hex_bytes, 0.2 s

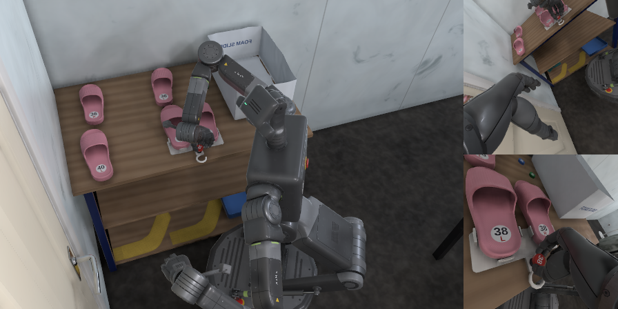R -60 1446 1213, 0 100 0, 44 0 90, 22, tips 14 29 124, 21 65 125, 4 67 125, -12 60 122, -28 63 110. L -71 1272 562, 1 100 -2, 39 -2 -92, 96, tips 15 11 123, 21 -105 125, 4 -104 125, -13 -105 121, -28 -103 103. Base. Camera 1487, 4 78 63, 100 -5 0

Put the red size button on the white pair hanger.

80C7F7854800800800EEF800800800800800800800800800800800800800800800800800800800800800000800800800800800800800800800800800800800800800800800800
